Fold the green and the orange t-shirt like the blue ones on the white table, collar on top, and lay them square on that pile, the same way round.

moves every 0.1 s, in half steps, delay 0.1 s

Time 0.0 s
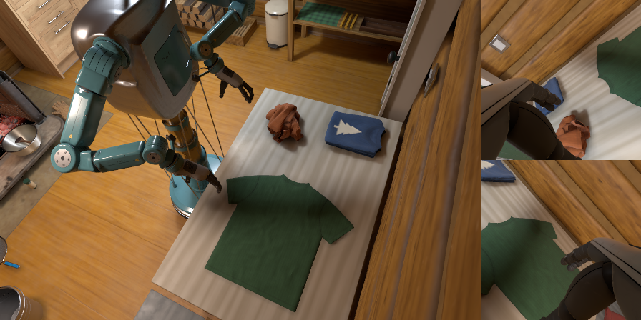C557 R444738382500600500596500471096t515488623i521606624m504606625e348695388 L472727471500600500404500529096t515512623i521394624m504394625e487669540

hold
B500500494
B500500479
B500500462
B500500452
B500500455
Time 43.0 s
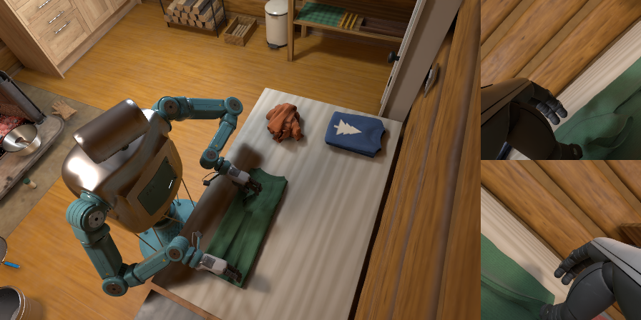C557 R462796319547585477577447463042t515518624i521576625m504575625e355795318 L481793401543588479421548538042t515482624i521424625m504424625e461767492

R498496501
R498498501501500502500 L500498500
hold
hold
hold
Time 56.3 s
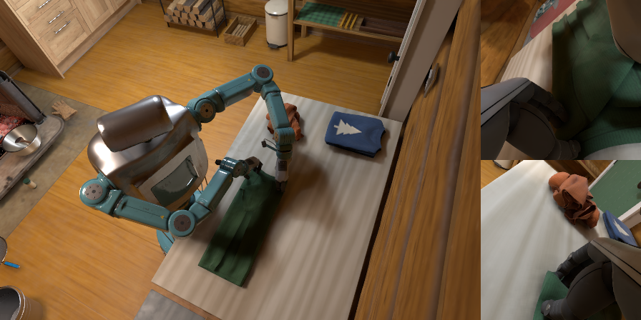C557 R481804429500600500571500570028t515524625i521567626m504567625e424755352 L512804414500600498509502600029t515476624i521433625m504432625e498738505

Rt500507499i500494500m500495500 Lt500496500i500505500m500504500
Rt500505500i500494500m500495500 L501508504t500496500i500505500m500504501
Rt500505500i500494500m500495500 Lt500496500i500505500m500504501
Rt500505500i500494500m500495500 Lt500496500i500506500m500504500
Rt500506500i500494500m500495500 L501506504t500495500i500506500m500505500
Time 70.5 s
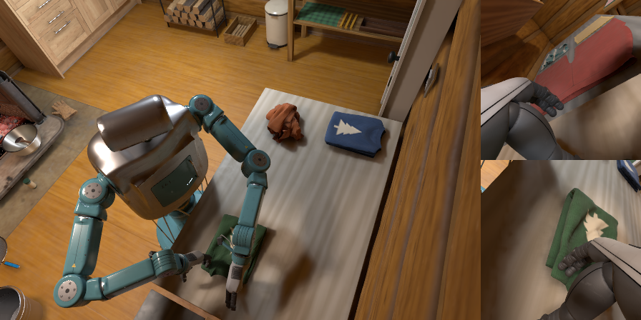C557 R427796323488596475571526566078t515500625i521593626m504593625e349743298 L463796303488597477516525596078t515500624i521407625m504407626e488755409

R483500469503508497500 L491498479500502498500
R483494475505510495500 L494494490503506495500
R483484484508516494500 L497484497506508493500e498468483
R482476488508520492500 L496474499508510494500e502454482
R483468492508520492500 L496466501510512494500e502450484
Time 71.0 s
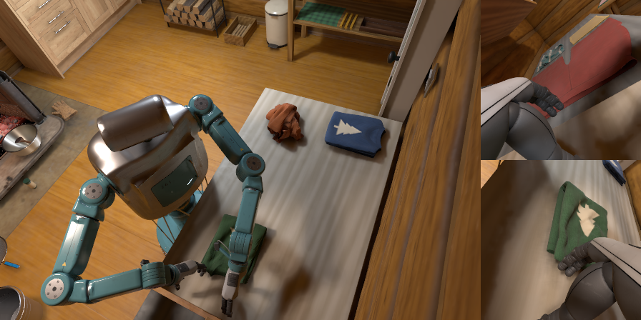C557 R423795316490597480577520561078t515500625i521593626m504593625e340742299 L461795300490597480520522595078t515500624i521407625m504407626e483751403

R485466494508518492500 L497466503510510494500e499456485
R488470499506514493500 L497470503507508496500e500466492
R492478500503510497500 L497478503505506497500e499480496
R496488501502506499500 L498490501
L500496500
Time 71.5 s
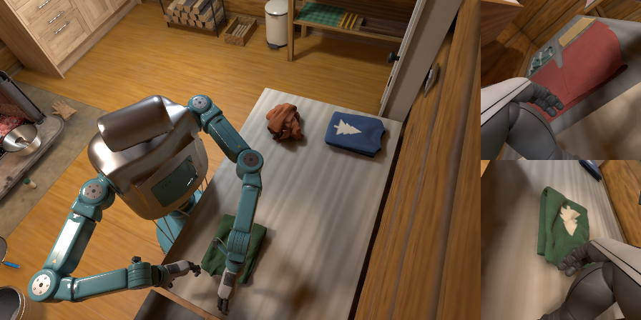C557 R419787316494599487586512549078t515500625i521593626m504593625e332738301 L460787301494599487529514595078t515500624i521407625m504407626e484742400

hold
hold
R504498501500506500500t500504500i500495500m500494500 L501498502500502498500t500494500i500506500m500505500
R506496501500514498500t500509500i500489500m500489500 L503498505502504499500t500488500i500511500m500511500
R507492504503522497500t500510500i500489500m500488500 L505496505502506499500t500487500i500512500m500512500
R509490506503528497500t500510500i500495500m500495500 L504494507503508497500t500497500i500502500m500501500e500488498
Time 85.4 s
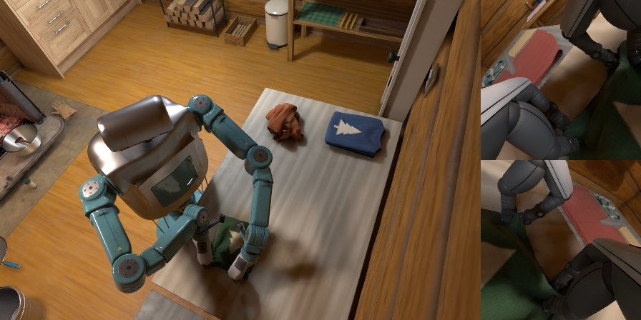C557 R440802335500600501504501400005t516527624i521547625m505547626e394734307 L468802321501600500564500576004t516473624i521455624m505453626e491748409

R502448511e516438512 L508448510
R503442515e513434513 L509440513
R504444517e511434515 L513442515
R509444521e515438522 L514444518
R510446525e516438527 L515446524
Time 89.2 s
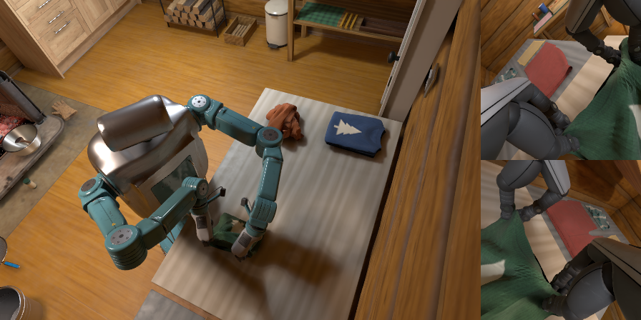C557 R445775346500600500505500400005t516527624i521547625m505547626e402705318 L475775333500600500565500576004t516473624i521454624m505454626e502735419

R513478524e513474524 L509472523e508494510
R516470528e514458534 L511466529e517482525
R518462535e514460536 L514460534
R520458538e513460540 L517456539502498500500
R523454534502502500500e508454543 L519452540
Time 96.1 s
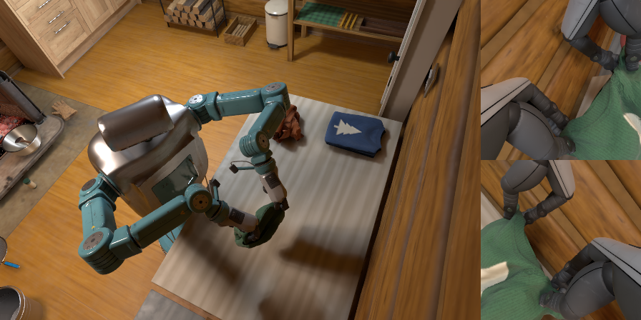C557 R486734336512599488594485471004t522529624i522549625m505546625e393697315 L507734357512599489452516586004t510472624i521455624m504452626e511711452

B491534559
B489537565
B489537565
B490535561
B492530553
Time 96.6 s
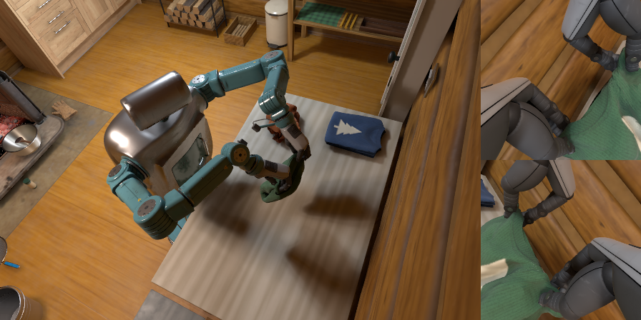C557 R513734380514599490599485492003t523529624i522549625m505545625e426697338 L529734405514599491434516573004t509472624i521455624m504452626e511711498

B494523541
B496514526
B498506510
B501507501
B502516498
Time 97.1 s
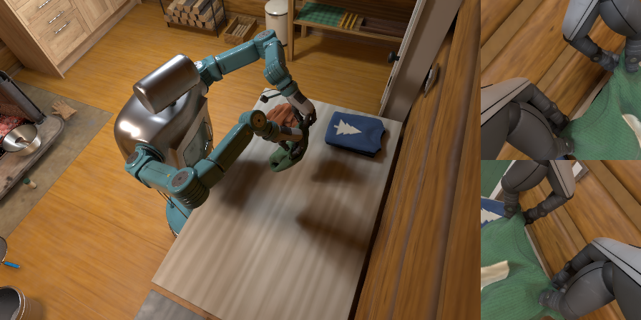C557 R523734409515599492599485505003t524529624i522549625m505544625e444696355 L537734436515599493425516564003t508472624i521455624m504451626e507711525

B503528499
B504539500
B505548500
B505555500
B506560500
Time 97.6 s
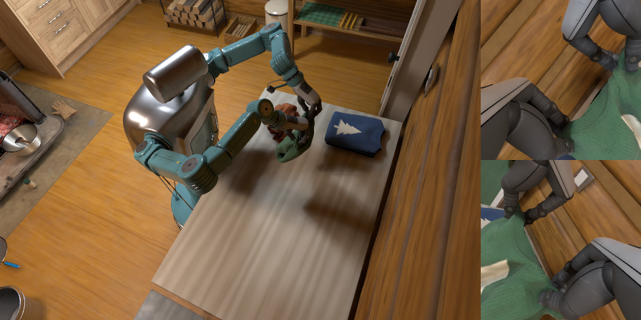C557 R531734422515599493599485505003t524529624i522549625m505544625e451697369 L544734450515599493425516564003t508472624i521455624m504451626e515711539

B506564500
B506565499
B506563499
B506559500
B505554500
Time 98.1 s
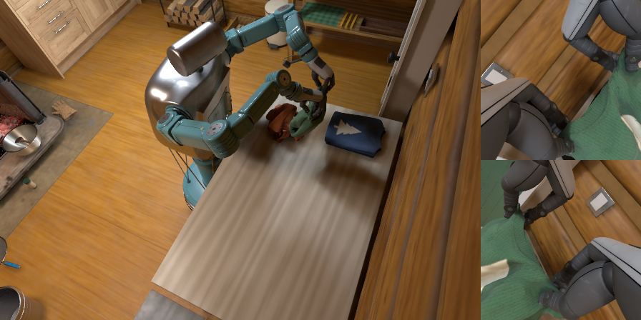C557 R547734453515599492599485505003t524529624i522549625m505544625e467697400 L561734481515599493425516564003t508472624i521455624m504451626e531711570

B505548499
B504540499
Lt510463485 B503530500
B502519500
hold
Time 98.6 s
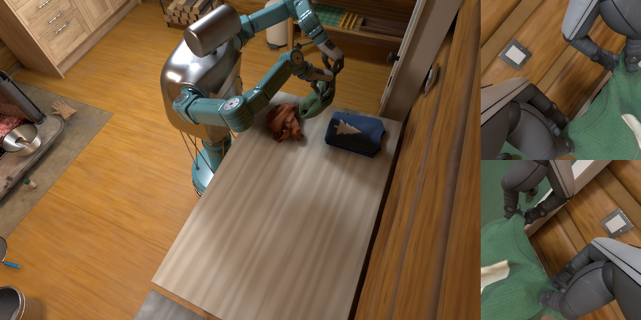C557 R558734474515599492599485505003t524529624i522549625m505544625e479697422 L572734502515599493425516564003t508472624i521455624m504451626e543711592

hold
hold
hold
hold
hold
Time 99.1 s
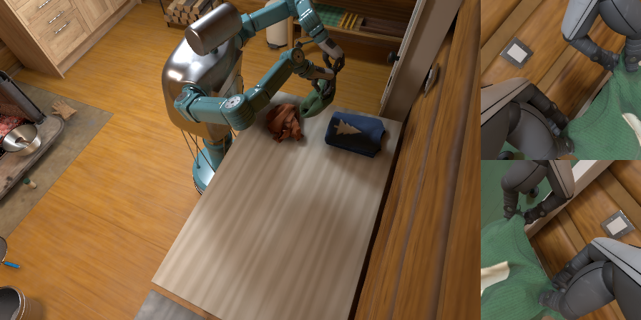C557 R560734476515599492599485505003t524529624i522549625m505544625e479697424 L573734504515599493425516564003t508472624i521455624m504451626e544711594

hold
hold
hold
hold
hold
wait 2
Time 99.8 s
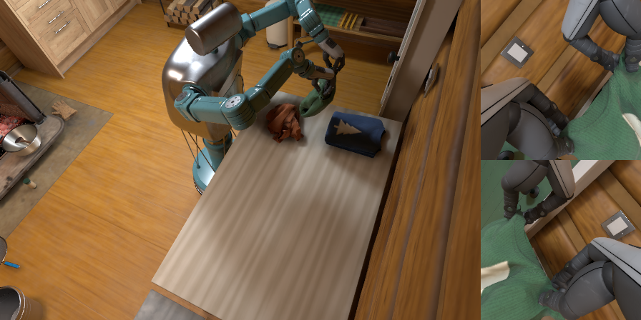C557 R560734476515599492599485505003t524529624i522549625m505544625e480697424 L573734504515599493425516564003t508472624i521455624m504451626e544711594

R502500499 L502500499
R512504495 L512504495
R525510490 L525510490
R540514481 L539516483
R547516476 L546518478
R549518475 L551518477
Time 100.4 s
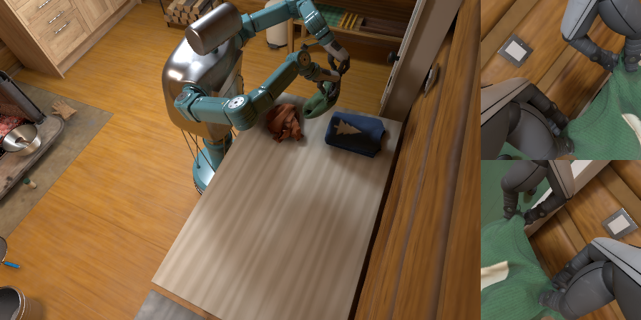C557 R565736474515599492599485505003t524529624i522549625m505544625e481699425 L578736502515599493425516564003t508472624i521456624m504451626e544712591

R551518477 L551518477
R551518477500500498500 L551518477
R549516477 L551518477
R542514479e513510515 L544516480499500498500
R532510485 L534512486
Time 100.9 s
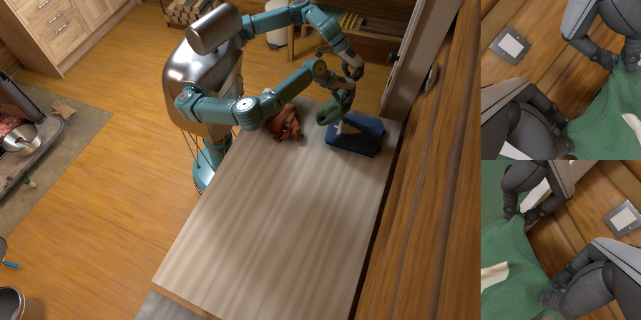C557 R578741468515599493599485505003t524529624i522549625m505544625e487705428 L591740496515599493425516564003t508472624i521456624m504451626e546715583

R518504492 L518506492
hold
L500500500
hold
hold
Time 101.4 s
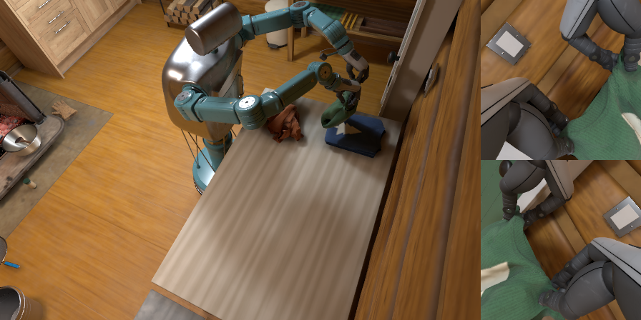C557 R582742466515599493599485505003t524529624i522549625m505544625e489706431 L596742494516598493425517564003t508472624i521456624m504451626e546716580

hold
hold
hold
R500510500e508532494 L500508500e505522497
R502526500e519580488 L502526499e513566489
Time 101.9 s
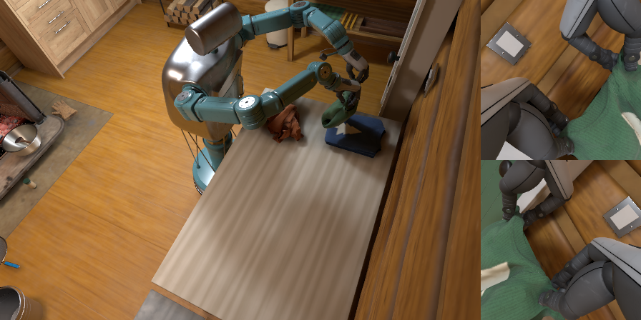C557 R582742466516598493599485505003t524529624i522549625m505544625e488706431 L596742494516598492425517564003t508472624i521456624m504451626e546716580

R504546499e528614488 L505546497501502502500e519600482
R505552497e529620491 L504552499e519610480
R500546498e528614496 L500546500500500500500e517604479
R496532499e526602502 L498532501e514592477
R496516501e522580511 L497514503e508570475
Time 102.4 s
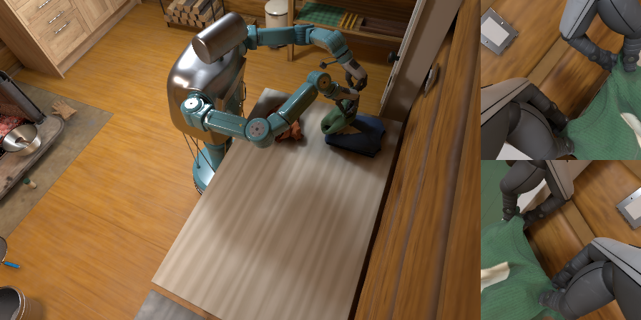C557 R583753466515599493599485505003t524529624i522549625m505544625e495732428 L596753493515599493426516565003t508472624i521456624m504451626e551740576

R498502501e513546513 L498502501500500498500e502540482
R498496501e504516509 L498496501e498512491
hold
hold
hold
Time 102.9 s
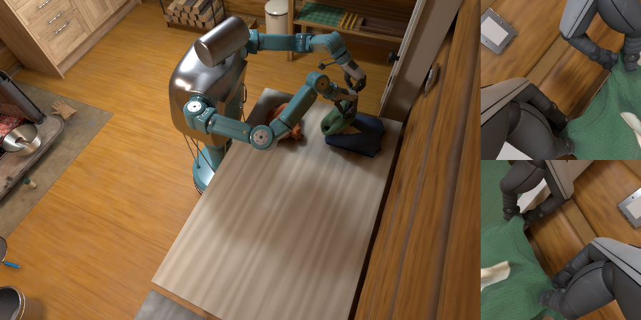C557 R582754466516598493599485505003t524529624i522549625m505544625e498743430 L595754494516598493426517565003t508472624i521456624m504451626e551749572

hold
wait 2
R503506497 L504506499
R507514496 L507512496
R512522493 L512522495
R516526492 L516526492
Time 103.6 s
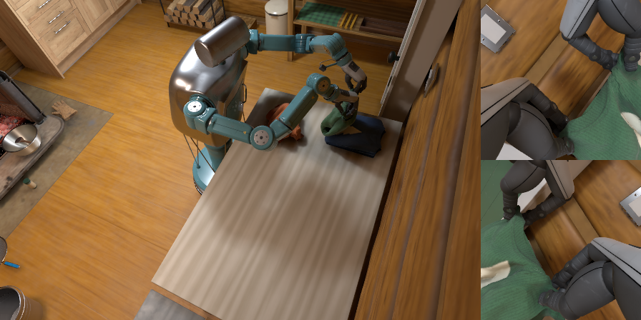C557 R583756466516598493599485505003t524529624i522549625m505544625e498744430 L597756493516598493426517565003t508472624i521456624m504451626e551750572

R519530490 L521530491
R524532487 L523532489500500502500
R526532488 L526532488
R526530486 L526530488
R526530486 L528530488
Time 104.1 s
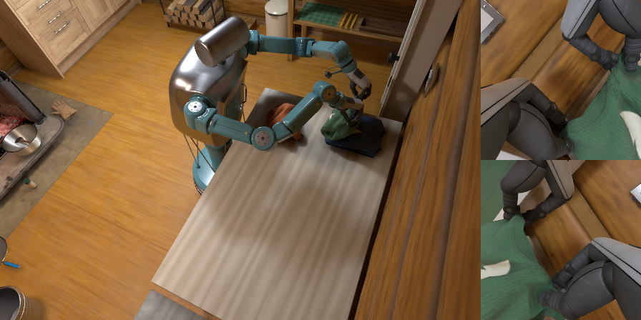C557 R589764463515599493599485505002t524529624i522549625m505544625e498747432 L602764490515599493426516565003t508472624i521456624m504451626e551753569

R528530486 L528530486
R528530486 L526530486
R526532486498500500500 L526530488
R524532487 L523532489
R523534489 L523534489
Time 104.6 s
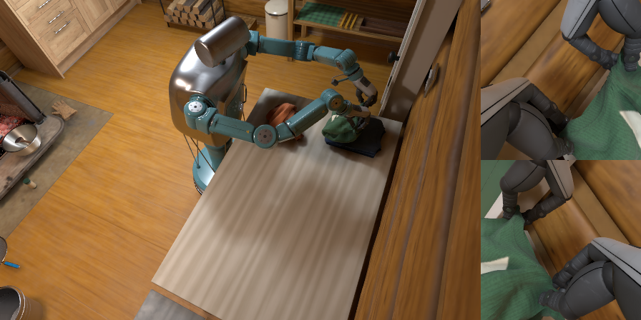C557 R596772459515599492599485505002t524530624i522549625m505544625e500749436 L609772487515599493426516565003t508472624i521456624m504451626e550754565

R523534489 L523534491
R521536489 L521534491
R519534490 L518532492
R514530491 L516530492
R512522495 L514524493
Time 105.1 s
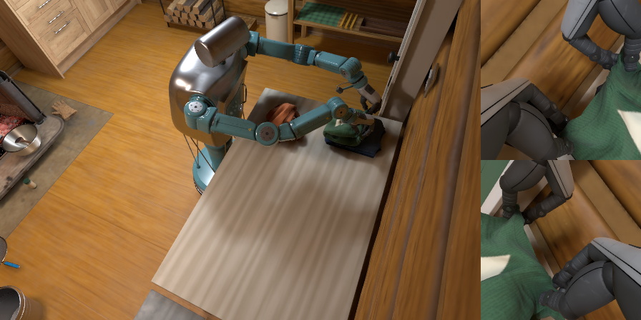C557 R602781456515599492599485505002t524530624i522549625m505544625e502751440 L615781484515599493426516565003t508472624i521456624m504451626e549756560

R509516496 L509518496
R505510497
hold
L500500500
hold
hold
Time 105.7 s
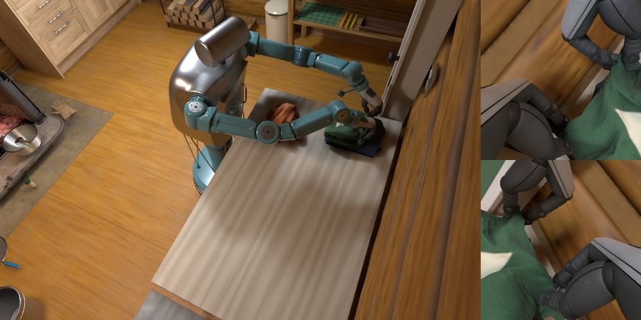C557 R603784456516598492599485505002t524530624i522549625m505544625e502751442 L616784483515599493426516565003t508472624i521456624m504451626e548757558

R505508497 L505508497
R510516494 L511516497
R512522493 L514522495500498498500
R512524493 L514524493
R512526495e505492514 L512528493
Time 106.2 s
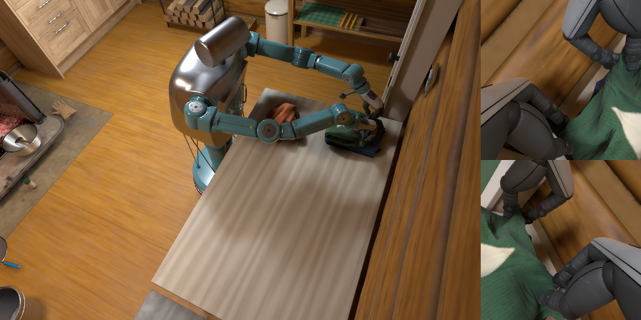C557 R605787455515598492599485505002t524530624i522549625m505544625e503751445 L618787483515599493425517564003t508472624i521456624m504451626e548757557

R510528494e504492509 L510528494
R508526492e503494511 L507528496
R505524495502500500500e501500513 L505526497
R503522495e500504508 L504522499
R503520495500502500500e500508500
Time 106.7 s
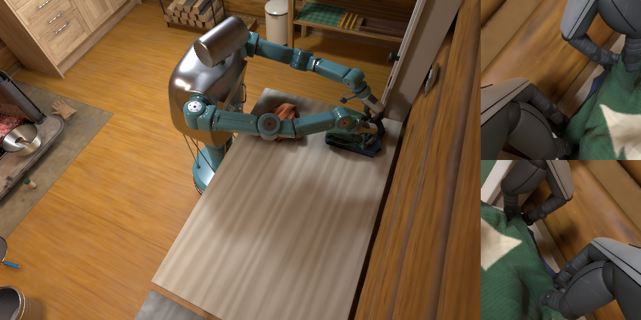C557 R607792454516598493599484505002t524530624i522549625m505544625e504749448 L620792481517598493425517564003t508472623i521456623m504451627e546758553

L504520499
R503520495
hold
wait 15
R505518495 L507516498
R508514494 L507514498
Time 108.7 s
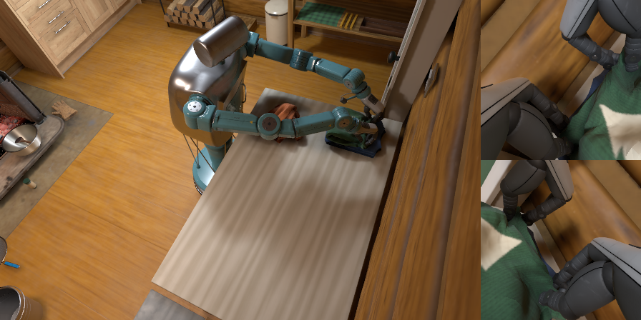C557 R607792454516598493599484504002t524530624i522549625m505544625e504749449 L620792481516598493425517564003t508472623i521456623m504451627e546758553

L507514498
hold
hold
hold
hold
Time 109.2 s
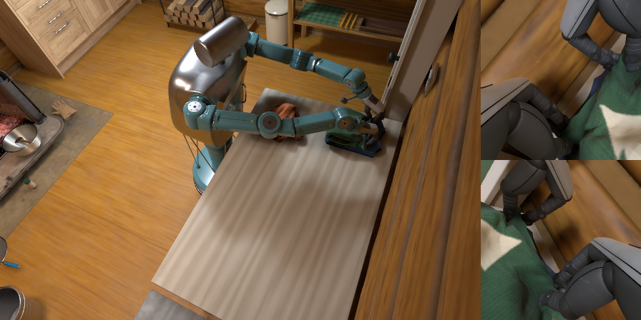C557 R607792454516598493599484504002t524530624i522549625m505544625e504749450 L621792481516598493425517564003t508472623i521456623m504451627e546757552

hold
Rm500490493 L504514499
R505516495t495530488i497482491m500496496 Lt510470489i498512493m501508494
R507514496t493510497i499503499m499515501 L507514498t508490497i500490501m500488500
R507514496t491489500i500525501m499528502 Lt507510501i501472503m499476500
R507514496t492483500i500528499m500528501 L505512495t507517501i500468501m499474499
Rt493479500i499526498m500518499 L503510495t506520501i499472499m500481498
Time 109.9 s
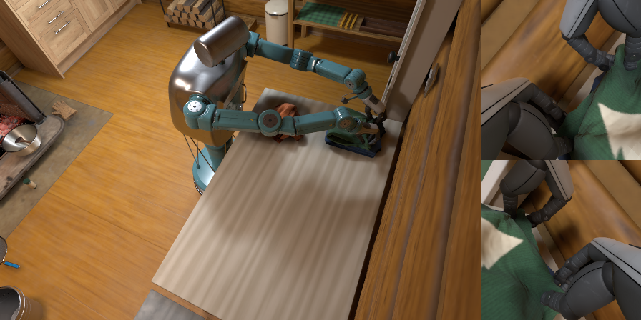C557 R608792454516598493599484504014t521530623i521558626m504559626e505748452 L621792481516598493425517564015t511471623i521444625m504438627e546757551

R503512495t493480500i499512499m500511499 Lt506519501i499487499m500490499
Rt493480500i500503500 L501512496t506516501i500496500
Rt494482501m500503500 Lt506514500i500501500m500499500
R499514496t495484500 L501512496i500501500
Rt496486500 L501512496t505510500
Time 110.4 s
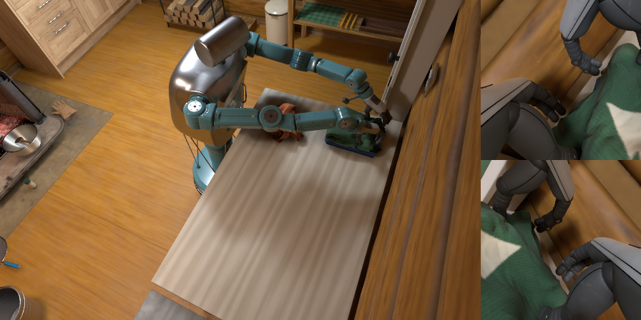C557 R609792454516598493599484504051t515515623i521581625m504580625e506746456 L622792480516598493425517564052t514487623i521419625m504419625e546755550

Rt497487500 Lt502499501i500502500m500501500
Lt501488501i500507500m500504500
Lt502479498i500513499m500507499
Rt499489500 Lt502479497i500512498m500507498
R501516496t500490500 L503510497498500500500t502487498i500507499m500506499
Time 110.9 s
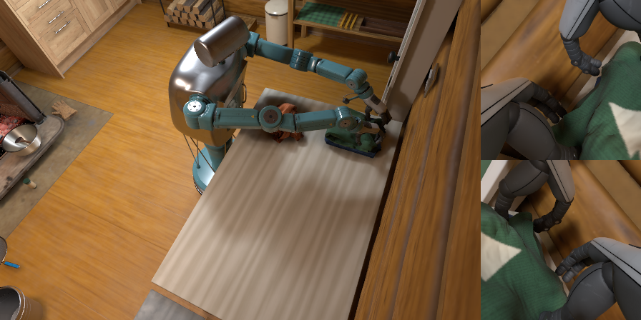C557 R609792454516598492599484504055t512511624i521581625m504580625e506746456 L622792480516599493425516564041t515480624i521426625m504423625e546755549

Rt501491501 Lt501496500m500504500
Lt500500501i500501501m500503501
Rt501492500 Lt500501501i500500501
Rt502492500 Lt500501501
R502502499 Lt500501501m500502500
Rt502493500 Li500501500
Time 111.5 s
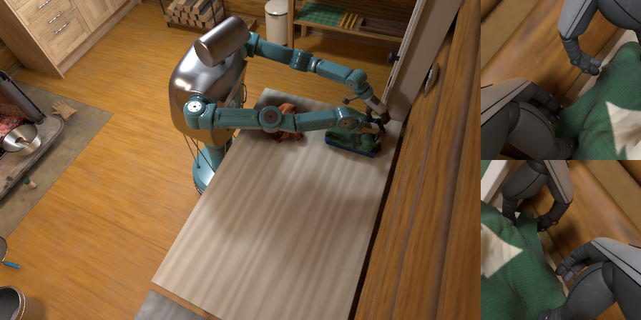C557 R609791454516598492599484504054t513511625i521581625m504580625e506746455 L622792480516598492425517564027t515472623i521431625m504430625e546755549

Rt502494500
Rt502498500 Li500502500m500502500
Rt502499500 Lt500499500
R502502500t502500500
Rt501501500
R502502500t501502499 Li500501500m500501500
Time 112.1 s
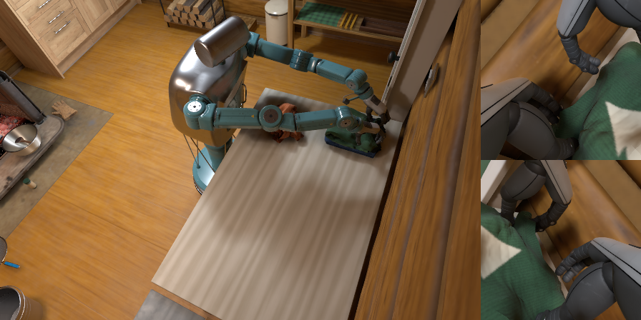C557 R609791453516598492599485504058t515508625i521581625m504580625e506745456 L622792480516598492425517564025t515473624i521433625m504432625e546755549

Rt501503499
Rt501499499i500502500m500502500
R500508500t501501500 L502508499t501501500i500499500m500499500
R500518500 L504508499t500507501i500493501m500493501
R500520498t500502500 L505508497t500514501i500487500m500487500
R500514500t500502501 L505508497t500515501i500487500m500487500
L505506497t500516500
